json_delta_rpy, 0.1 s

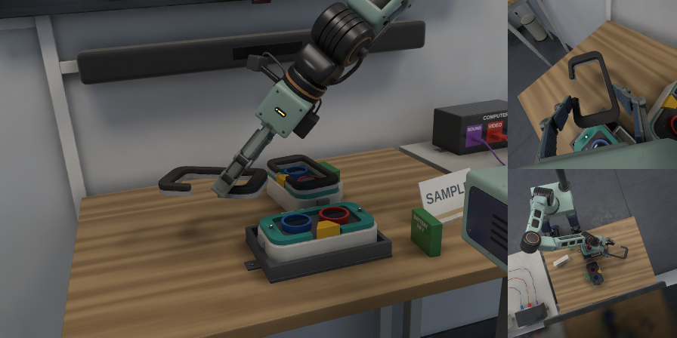R 423 366 133, 30 57 -77, 89 -46 0, 91. Camera -322 452 409, 93 -15 -34, -18 -98 -7

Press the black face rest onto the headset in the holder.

{"arm": {"position": {"x": -8.7, "y": -23.0, "z": -0.9}, "rotation": {"roll": 0.2, "pitch": 0.1, "yaw": 5.8}, "grip": 0.59}}
